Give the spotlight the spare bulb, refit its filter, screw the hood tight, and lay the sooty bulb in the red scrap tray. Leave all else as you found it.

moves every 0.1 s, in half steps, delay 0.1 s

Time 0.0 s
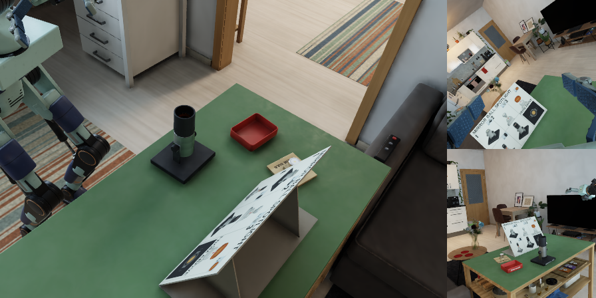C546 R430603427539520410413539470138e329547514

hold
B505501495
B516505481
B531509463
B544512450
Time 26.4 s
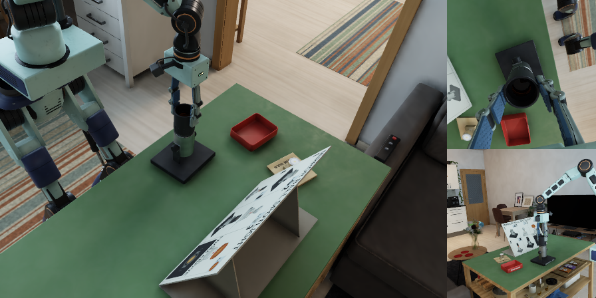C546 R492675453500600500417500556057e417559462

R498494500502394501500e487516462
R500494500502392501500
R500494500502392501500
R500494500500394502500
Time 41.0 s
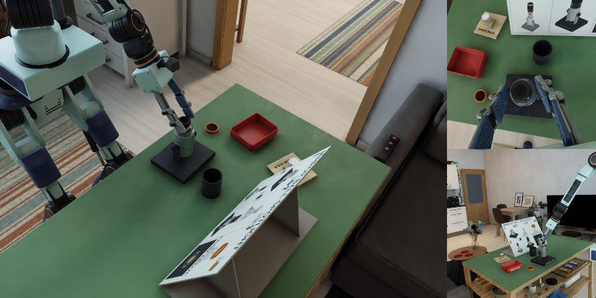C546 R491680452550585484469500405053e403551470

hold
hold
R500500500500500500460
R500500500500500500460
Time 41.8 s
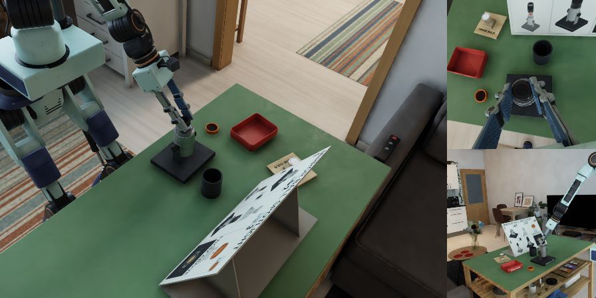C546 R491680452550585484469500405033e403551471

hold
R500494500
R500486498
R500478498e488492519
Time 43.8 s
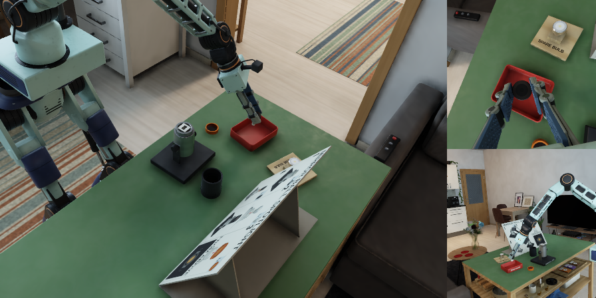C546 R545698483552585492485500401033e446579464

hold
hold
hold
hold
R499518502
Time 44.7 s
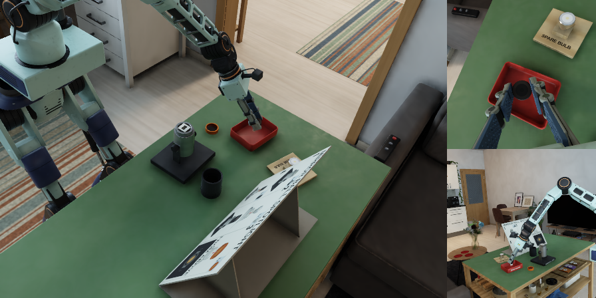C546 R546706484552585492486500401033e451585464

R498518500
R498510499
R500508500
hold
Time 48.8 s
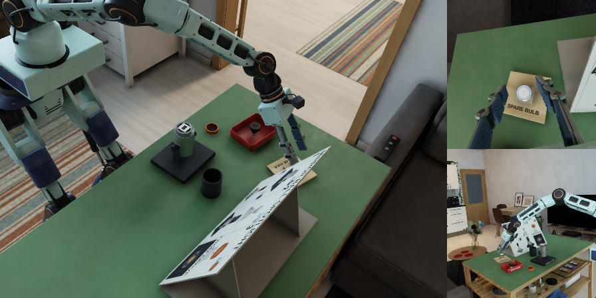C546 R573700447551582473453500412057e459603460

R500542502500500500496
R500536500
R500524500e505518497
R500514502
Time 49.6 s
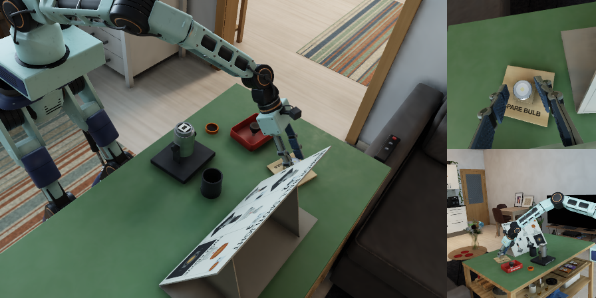C546 R573709448551582473453500412052e461609460

R500500500500500500460
R500500500500500500460
R500500500500500500460
R500500500500500500490
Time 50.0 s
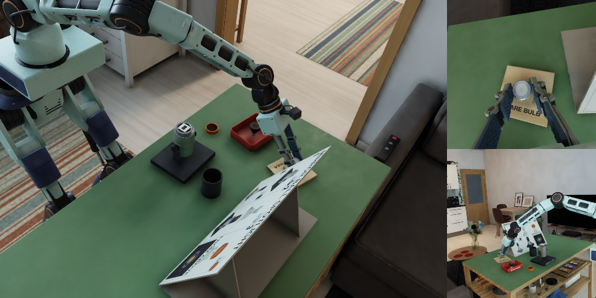C546 R573709448551582473453500412033e461609460

R500500500500500500490
R500500500500500500490
R500496500
R500490500
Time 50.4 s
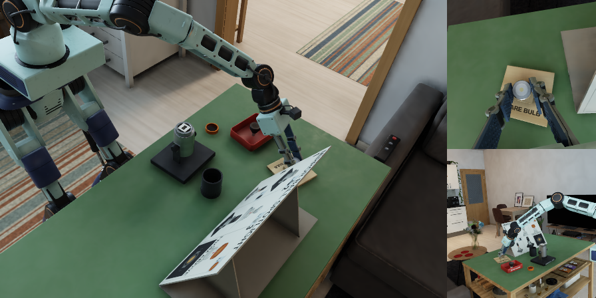C546 R573709448551582473453500412033e461608460

R500480500
R496474499
R478466501500498500500
R455458502500494500500
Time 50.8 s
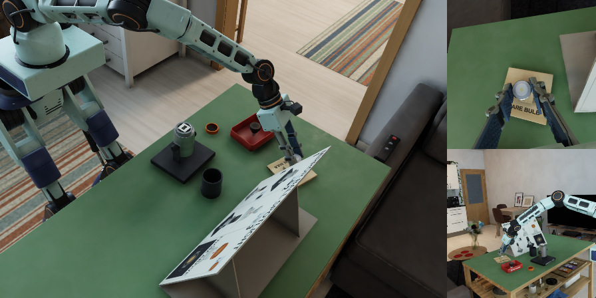C546 R571704448551582473454500411033e459603459

R433450503500492500500
R415450506500492502500
R407452507500492502500e431414487
R405454506500490502500
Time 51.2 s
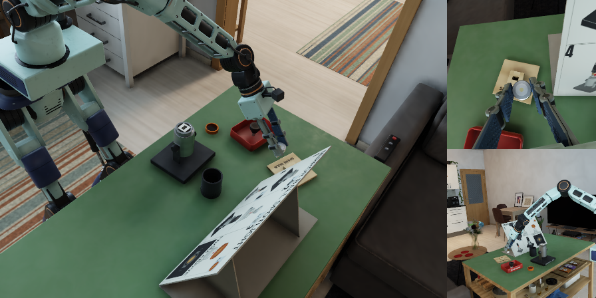C546 R557694449553581476459500409033e450589458

R405456508502490501500
R405458508503492503500
R403460508501492504500
R403462508500490502500
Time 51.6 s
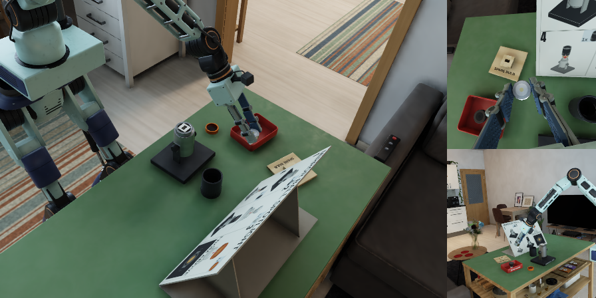C546 R536684450554582480465500406033e434571458

R403464508500490502500
R403466508500492502500
R403468508500492502500
R405470508500490502500
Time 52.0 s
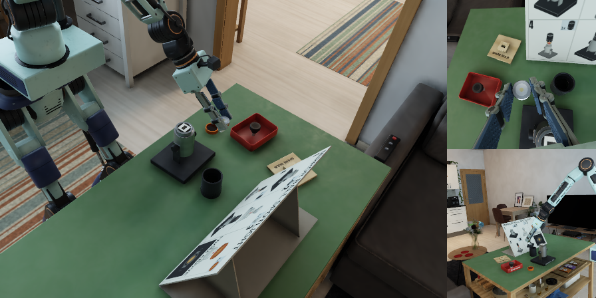C546 R515676452555582483471500404033e416557465

R420478509500492502500
R438486506502494500500
R446490506502494501500
R444490505500494502500
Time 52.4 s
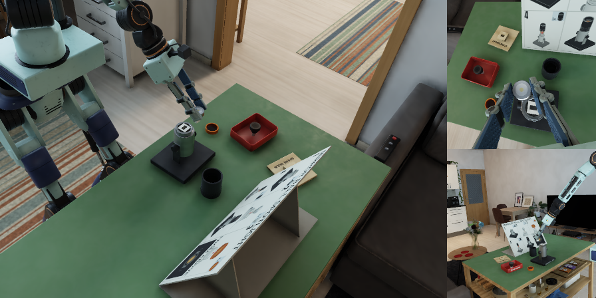C546 R498671453556582486477500403033e401550473

R441494504500494500500
R440498508502494500500
R446502505502494500500
R461514501500494500500
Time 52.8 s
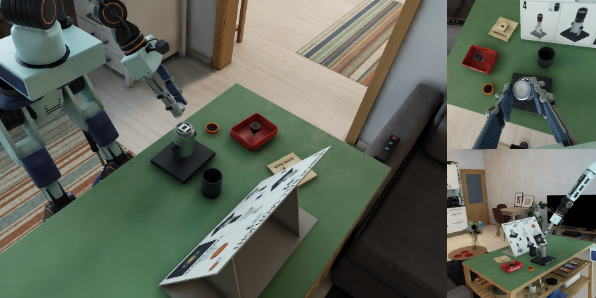C546 R484670454556582489481500402033e385548473

R480520503
R493512504
hold
hold
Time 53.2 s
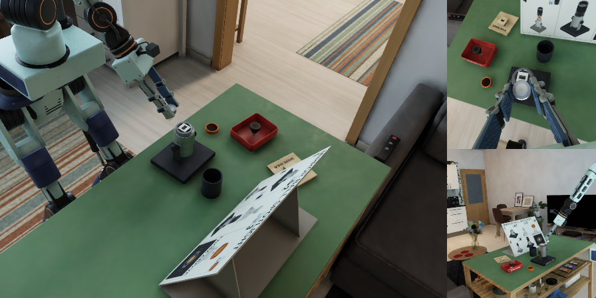C546 R481672455556582490483500402033e387548475

hold
R514500497
R525500494
R535504492
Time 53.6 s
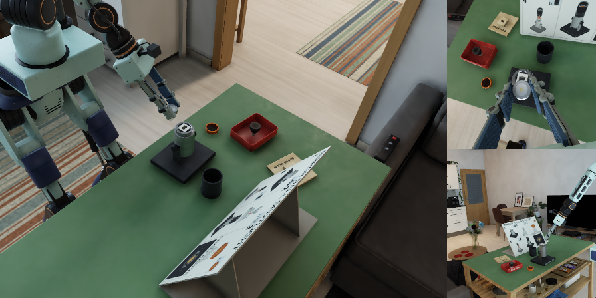C546 R484672454556582490483500402033e388548474

R537506491
R534512494
R522516497
R510512498
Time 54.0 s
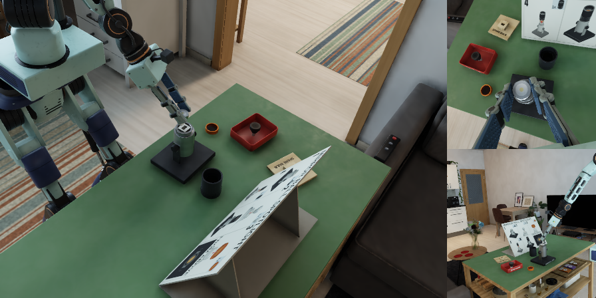C546 R490675453556582490483500401033e396549473

R503508497
R500508498
R500508500
R500506500
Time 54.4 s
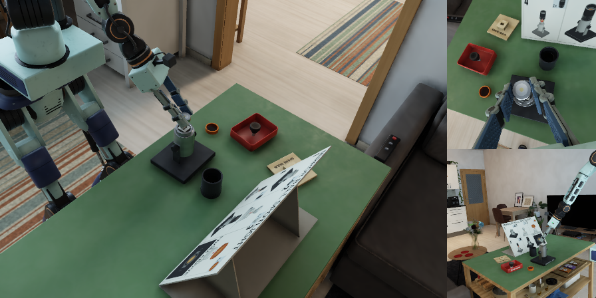C546 R491677452556582490483500402033e401549476

R498506500
hold
hold
hold
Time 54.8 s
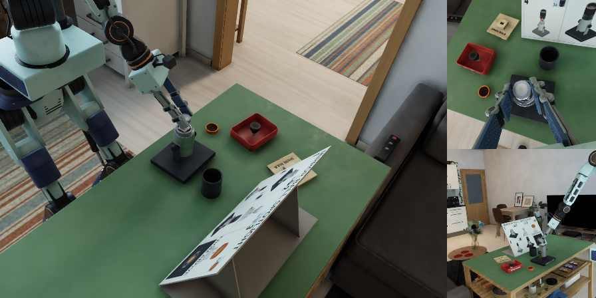C546 R491678452557582490483500402033e403549477

R500506500
R500512500
R500512500
R498510500
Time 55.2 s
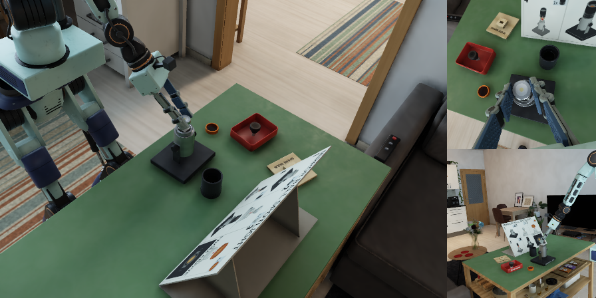C546 R491680452557582490483500402033e405549477

R498506500
hold
hold
R500502500500500502520
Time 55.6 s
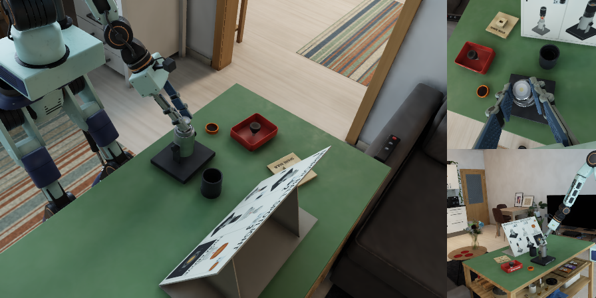C546 R491680452557582490483500402033e406550477

hold
hold
hold
hold
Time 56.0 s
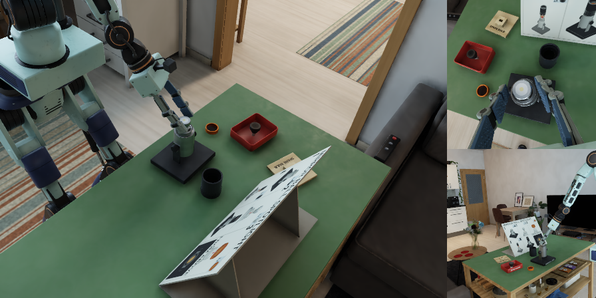C546 R491681452556582490483500402053e406550477

hold
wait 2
R500492500
R500482500
R500474500
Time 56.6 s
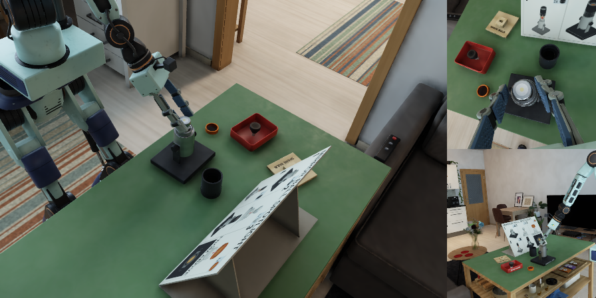C546 R491679452556582490483500402053e404549477

R501470504
R510466518
R525466535500500500504e470502478
R539478561e505500503
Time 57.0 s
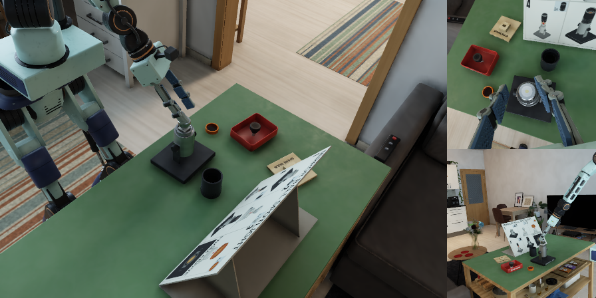C546 R493672456556582490482499402053e396549473

R547492577500498502506e535498527
R547510579e552502527
R543522570500498502500e558508511
R537540563502498501505e563520487
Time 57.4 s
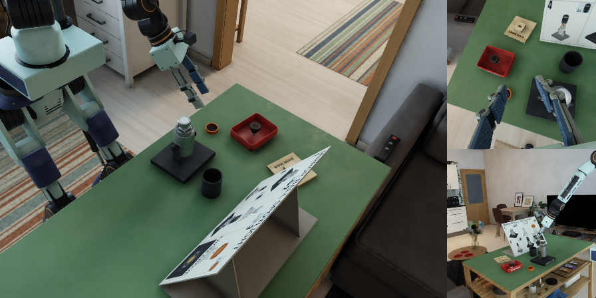C546 R502672471555583490483499401059e402549477

R535558562502498501500e574536458
R532576556e585556435
R528584543500498500500e588570428
R519590530500498500504e583580431
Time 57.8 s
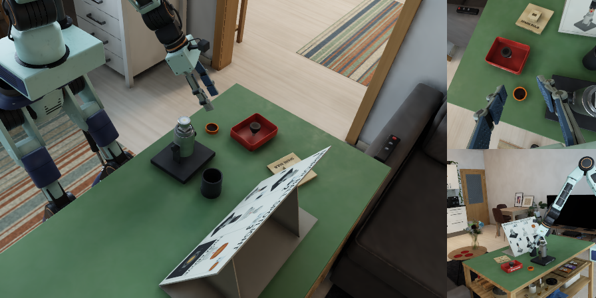C546 R509686483553584491484500401061e419557469

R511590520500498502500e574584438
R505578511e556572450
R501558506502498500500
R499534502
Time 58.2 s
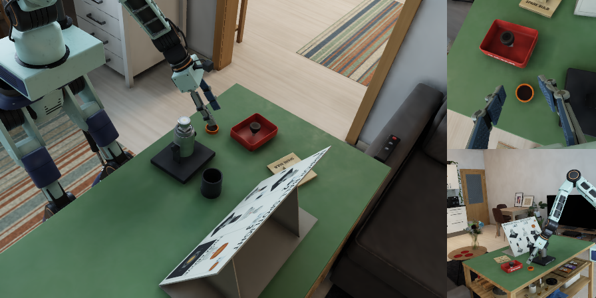C546 R512704487552585492486500401065e435574456

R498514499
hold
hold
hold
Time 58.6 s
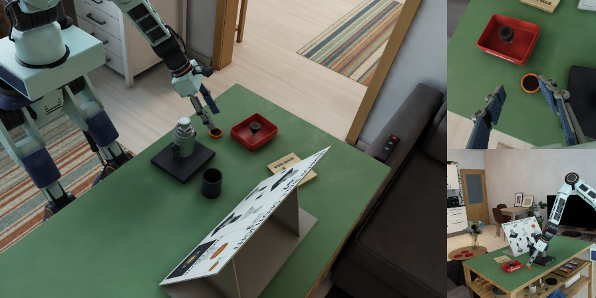C546 R511707487553585493486500401065e437578453

hold
R501500498
R506498490
R513496478500500502497
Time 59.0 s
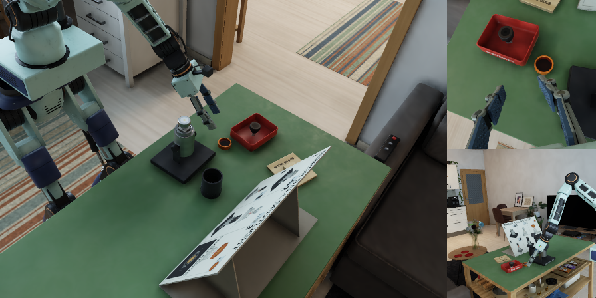C546 R512707487553585493486500401065e437578453

R523500466
R527510459
R522528464
R515540476
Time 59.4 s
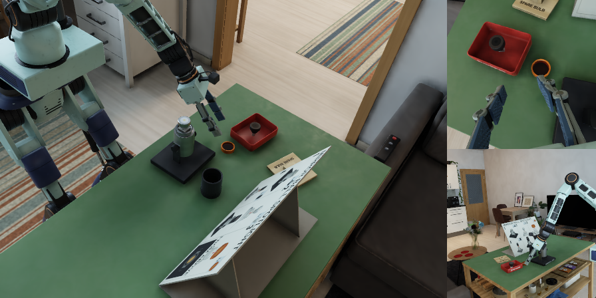C546 R517710479552585493486500401062e438580451

R509538486
R503526495500500498497
R500512500
hold
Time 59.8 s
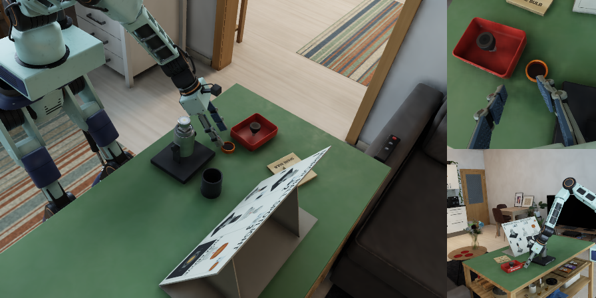C546 R518715477553585493486500401059e440586448

R500504500
hold
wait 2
R498494500
R496482501
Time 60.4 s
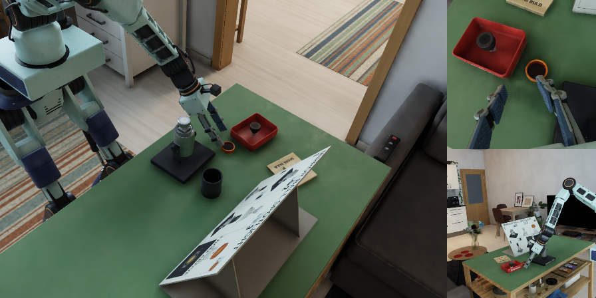C546 R518715477553585493486500401059e440586448

R496468501
R498464500500502500500
R500472498500512500500
R501482498500524500500
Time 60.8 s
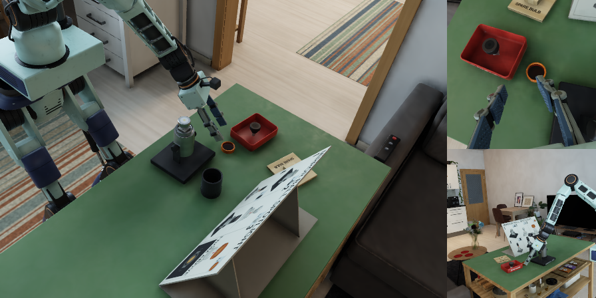C546 R517709477553585492485500401059e437580451

R503486497498532500500
R503486497498536500500
R503486495500538500500e516498523
R504486493500536500500e514500517
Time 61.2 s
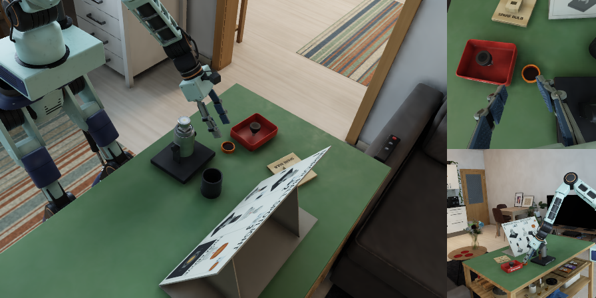C546 R518705476548585478458500409059e440578457

R506486492500536500500
R509486494500538500503
R506490492498538500500
R506490490498538500500
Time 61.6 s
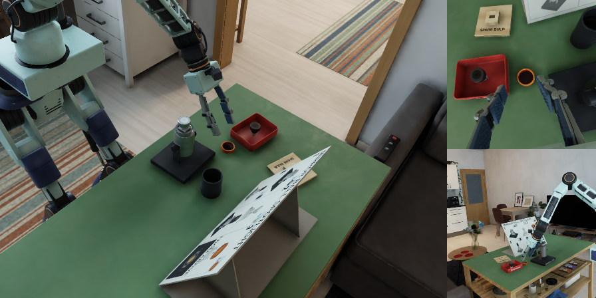C546 R519703475541585467437500422062e443578461

R508490492500538500500
R510488491500538500500
R510490489500538500500
R508492490500536500500e523520511
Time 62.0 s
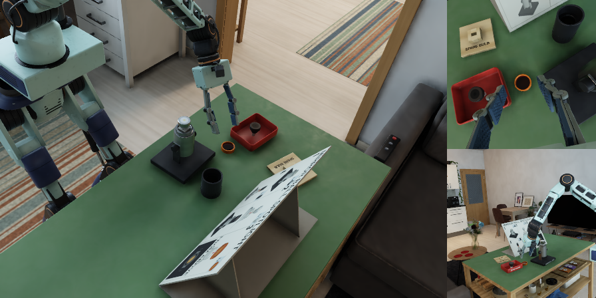C546 R521700473528585455415500447062e449581466

R508494490498536500500e523524509
R510494491498538500500
R512498489500538500500
R512500489500536498500
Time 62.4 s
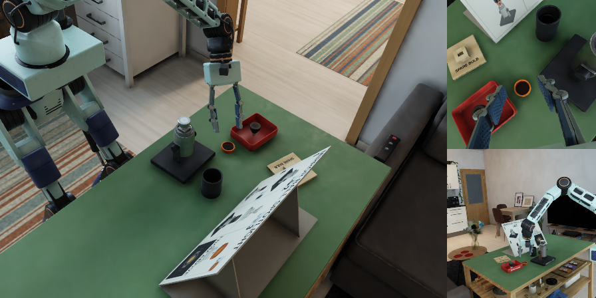C546 R523699471516585450405500469062e453585468

R510504489500536500500
R508508492498538500500
R506512492498538500500
R505514495500536498500
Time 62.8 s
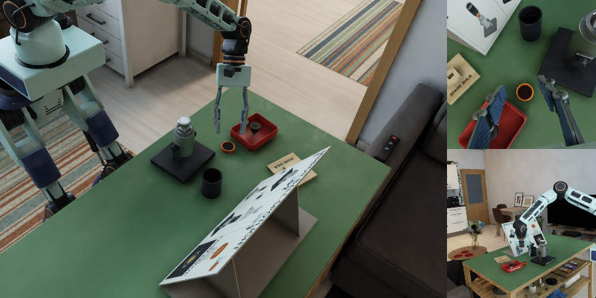C546 R525701468499585447400499501062e460594472

R505514495500536498500
R503514497500536500500e522542507
R502516500500536500500e522544507
R500516498498536500503e519542510
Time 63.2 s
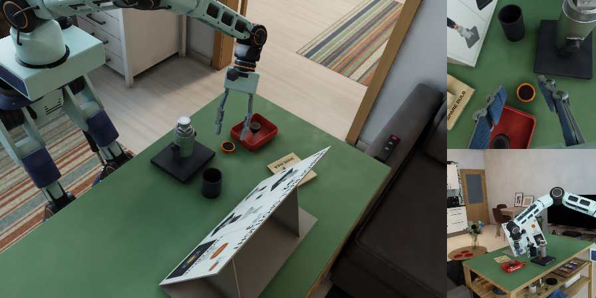C546 R526703468486585449403500526062e464600474

R500514498498534499500
R500512500500530498500
R500510500500524500500
R500508500500518500500
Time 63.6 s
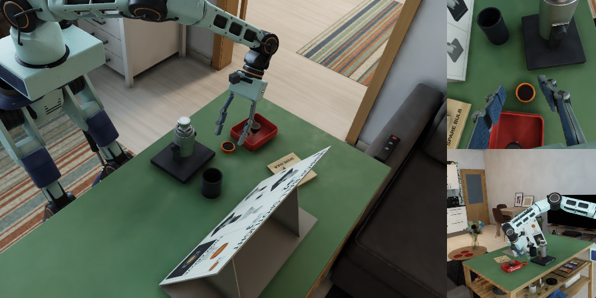C546 R526706468474585454413500549065e468609476

R500506500500510500500
hold
R500500500
hold
R500500500500502500500
